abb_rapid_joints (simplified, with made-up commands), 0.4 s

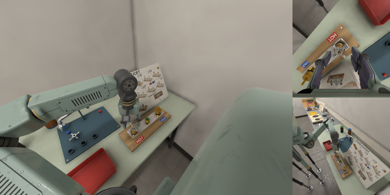R joints -31 107 71 129 65 93 120, 494 -211 117, 0 0 -100, 67 74 0, 58. Torso joints 603. Base. Camera 219 -58 535, 57 -53 -63, -68 -74 0
MoveAbsJ [-31.1,106.9,71.2,129.4,65.3,93.0,120.5], v10, fine, tool0;
g_MoveTo 58.1;
Set_torso [602.7];
Set_base [0.0,0.0,0.0];

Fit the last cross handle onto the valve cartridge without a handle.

MoveAbsJ [-44.2,108.7,69.2,125.1,62.9,95.2,109.3], v300, fine, tool0;
Set_base [0.1,-0.1,0.0];
